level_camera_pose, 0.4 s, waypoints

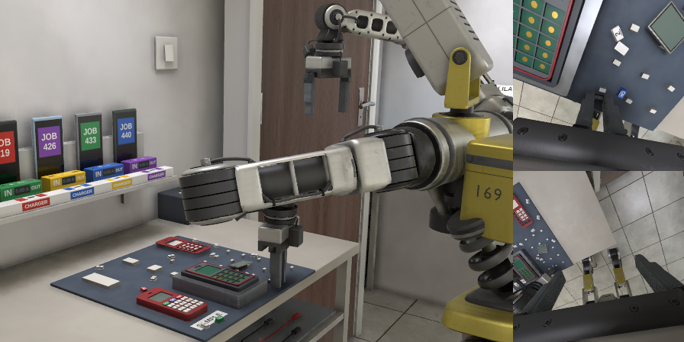R 169 134 1375, 0 100 0, 73 0 68, 110. L 53 448 1092, 0 100 0, 38 0 93, 14. Base. Camera 466, 0 20 98, 100 -2 0
R542533594500600500573500568110 L513612523500600500538500593014 B500500500

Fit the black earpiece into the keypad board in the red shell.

L511606523500600500539500592013
